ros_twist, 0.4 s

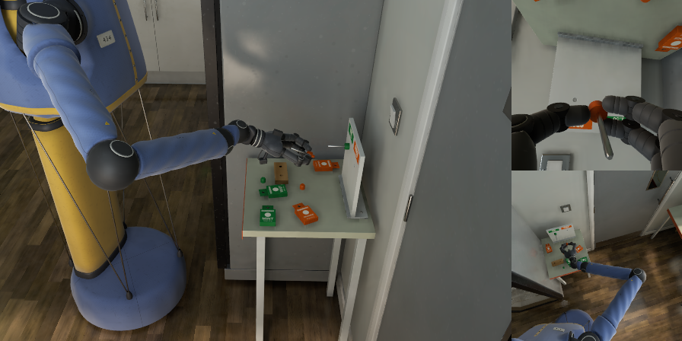R 853 -18 195, 85 35 -39, -38 92 -2, 12, tips 0 -19 158, 15 16 160, -15 15 160. Base. Camera 1073 -1338 1073, -24 78 -58, 95 30 0

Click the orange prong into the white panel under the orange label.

twist: {linear: {x: 0.077, y: -0.061, z: 0.066}, angular: {x: 0.34, y: -0.70, z: 0.00}}
gripper: {position: 0.000}
thumb: {thumb_x: 0.000, thumb_y: 0.000, thumb_z: 0.000}
index: {index_x: 0.000, index_y: 0.000, index_z: 0.000}
middle: {middle_x: 0.000, middle_y: 0.000, middle_z: 0.000}
cmd_vel: {linear: {x: 0.000, y: 0.000}, angular: {z: 0.000}}
